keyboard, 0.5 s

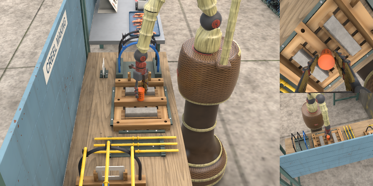R 16 1217 1572, 1 100 0, 64 -1 77, 60. Base. Camera 1324, 1 61 79, 100 -1 0

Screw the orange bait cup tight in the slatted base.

> q39 x14
